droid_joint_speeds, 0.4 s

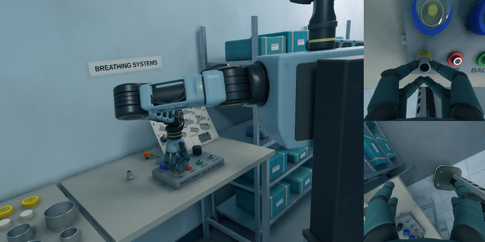R joints 102 61 -89 112 -80 99 45, 434 -242 295, 0 0 -100, -99 -13 0, 112, tips 19 -66 131, 19 66 131, -19 66 131, -19 -66 131. L joints 74 82 -98 113 -102 69 -24, 387 373 75, 0 0 -100, 55 -84 0, 17, tips 18 17 130, 19 -16 131, -19 -6 130, -19 5 130. Torso joints 784. Base. Camera -569 444 525, 96 -11 -25, -13 -99 -9

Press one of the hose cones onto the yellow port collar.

[0.00, -0.01, 0.00, -0.02, 0.00, 0.00, -0.01, 0.00, 0.000, 0.000, 0.000, 0.000, 0.000, 0.000, 0.000, 0.000, 0.000, 0.000, 0.000, 0.000, 0.00, -0.01, 0.00, -0.01, 0.00, 0.00, 0.00, 0.70, 0.000, 0.032, 0.004, 0.000, -0.017, 0.001, 0.000, -0.040, 0.002, 0.000, 0.042, 0.003, 0.000, 0.000, 0.000, 0.000]
